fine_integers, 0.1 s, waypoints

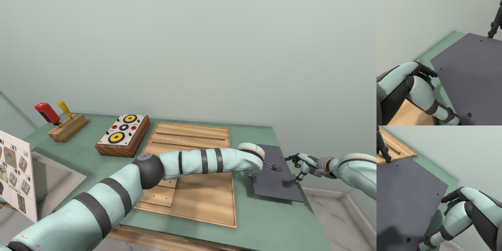R 538 -337 61, 2 25 -97, 100 -3 1, 61, tips 12 -11 103, 12 88 104, 5 36 62. L 543 -174 62, 1 -25 -97, -100 2 -2, 61, tips 11 11 103, 13 -89 104, 5 -36 63. Base. Head 9 29. Camera 191 11 551, 75 13 -65, 15 -99 -3
53839,-33680,6122,-21186,-20676,-2864,6085,1174,-1108,10252,1231,8842,10397,546,3632,6201,54269,-17374,6205,20732,-21139,2846,6082,1129,1094,10257,1271,-8873,10390,520,-3622,6267,0,0,0,1517,4998

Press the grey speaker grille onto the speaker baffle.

53786,-33159,9313,-21007,-20579,-2805,5894,1883,-875,10257,1818,9028,10354,546,3611,6211,53965,-17856,9313,20777,-21186,2961,4547,2133,845,10256,1891,-8779,10476,532,-3603,6239,-10,-48,-1,1459,5024
